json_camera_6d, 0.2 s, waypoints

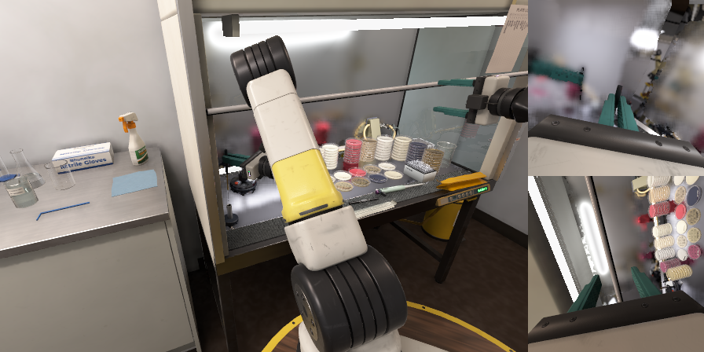R 502 -225 774, -35 -34 87, 6 92 39, 61. L -122 -60 924, -84 -19 51, 53 -50 68, 9. Camera 671, -2 -88 -48
{"right": {"position": [0.502, -0.225, 0.774], "rotation": [0.933, -0.190, 0.305, 0.060, 0.919, 0.389], "gripper": 0.061}, "left": {"position": [-0.122, -0.060, 0.924], "rotation": [-0.124, -0.846, -0.519, 0.532, -0.498, 0.685], "gripper": 0.009}}

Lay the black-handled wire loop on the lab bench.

{"right": {"position": [0.502, -0.225, 0.774], "rotation": [0.933, -0.190, 0.305, 0.060, 0.919, 0.389], "gripper": 0.061}, "left": {"position": [-0.122, -0.063, 0.923], "rotation": [-0.123, -0.846, -0.519, 0.532, -0.498, 0.685], "gripper": 0.001}}
